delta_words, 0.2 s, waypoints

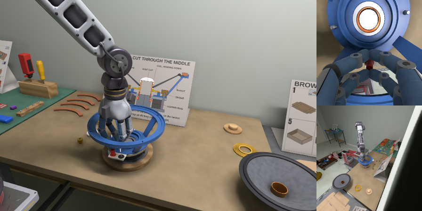R -115 386 513, -2 100 -4, 91 1 -41, 0, tips 19 -5 146, 18 6 146, -18 5 145, -18 -6 145. Base. Camera 488, 2 45 89, 100 -5 0

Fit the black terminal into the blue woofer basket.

R right 4 up 13 away 10 cw 1t500508496i500488494m500489495r500511495 B500500500
